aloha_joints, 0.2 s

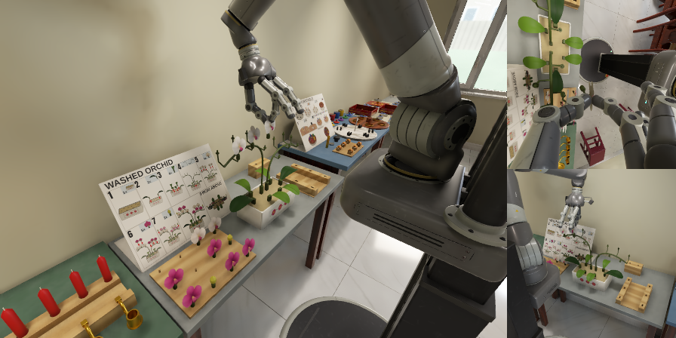R joints -59 40 -75 103 -8 109 115, 464 30 427, -39 -6 -92, -92 -8 39, 0, tips 0 -12 174, 30 94 176, 0 10 177, -30 95 176. Torso joints 838. Base. Camera 24 621 642, 56 -67 -48, -76 -65 3
[-1.037, 0.692, -1.311, 1.797, -0.132, 1.903, 2.001, 0.00, 0.000, -0.012, 0.174, 0.030, 0.094, 0.176, 0.000, 0.010, 0.177, -0.030, 0.095, 0.176, 0.838, 0.000, 0.000, 0.000]

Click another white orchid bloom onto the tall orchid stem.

[-0.873, 0.765, -1.244, 1.707, -0.124, 1.951, 1.943, 0.00, 0.000, 0.009, 0.163, 0.030, 0.094, 0.176, 0.000, -0.023, 0.158, -0.030, 0.095, 0.176, 0.838, 0.000, 0.000, 0.000]
